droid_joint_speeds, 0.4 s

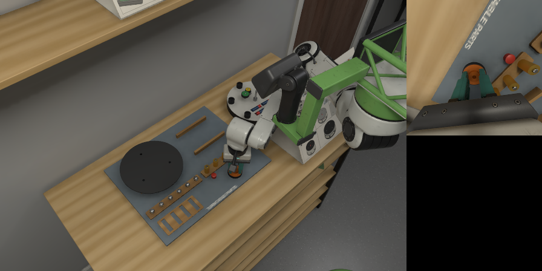R joints 25 83 -124 136 60 -72 153, 618 193 34, 0 0 -100, 57 82 0, 25. Torso joints 499. Base. Camera 53 664 1120, 55 -32 -77, -52 -85 -1

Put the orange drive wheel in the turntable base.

[0.10, 0.11, 0.10, 0.07, 0.13, 0.00, -0.10, 1.00, 0.000, 0.000, 0.000, 0.000]
